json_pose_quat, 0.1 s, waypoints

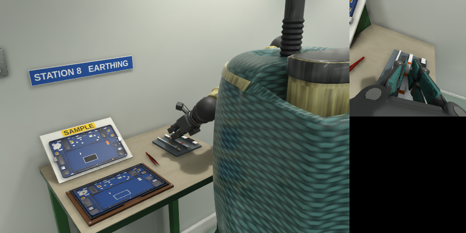R 559 107 860, 73 30 -62, 38 -93 0, 14. Camera -479 442 1337, 89 -29 -35, -32 -95 -4
{"arm": {"position": [0.559, 0.107, 0.860], "rotation": [0.084, -0.882, -0.172, -0.430], "gripper": 0.014}}

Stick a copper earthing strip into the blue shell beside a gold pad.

{"arm": {"position": [0.536, 0.128, 0.869], "rotation": [0.137, -0.853, -0.283, -0.416], "gripper": 0.011}}
